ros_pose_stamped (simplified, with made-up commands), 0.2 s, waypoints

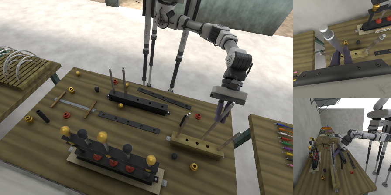R 886 374 1085, 71 0 -71, 0 -100 0, 12. Base. Camera 1247 164 1556, -61 -15 -78, -30 95 5
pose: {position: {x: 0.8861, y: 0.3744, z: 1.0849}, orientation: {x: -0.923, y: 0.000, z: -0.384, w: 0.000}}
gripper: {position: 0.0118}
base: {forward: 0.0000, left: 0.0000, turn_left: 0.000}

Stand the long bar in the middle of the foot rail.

pose: {position: {x: 0.8667, y: 0.3239, z: 1.0869}, orientation: {x: -0.924, y: 0.003, z: -0.383, w: -0.002}}
gripper: {position: 0.0000}
base: {forward: 0.0000, left: 0.0002, turn_left: 0.000}
